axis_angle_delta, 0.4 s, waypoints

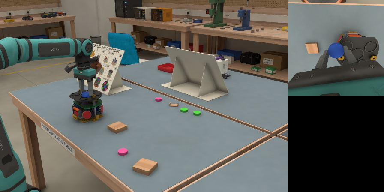R 478 183 169, 0 -1 -100, -31 95 -1, 48. Base. Camera -100 -1189 670, 52 78 -34, 82 -56 -4

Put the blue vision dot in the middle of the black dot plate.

position: 3.0 8.7 -0.2; rotation: 0.49 0.12 0.86 1.0; gripper: 3.8
base: 0.0 0.0 0.0
